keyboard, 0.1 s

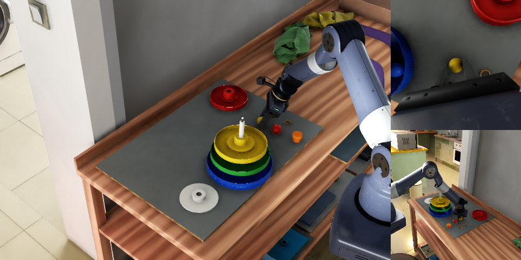R 241 1244 1513, -40 91 5, 11 -1 99, 33. Base. Camera 1280, 0 65 76, 100 0 0

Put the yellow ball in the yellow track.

> r14 s3 x2
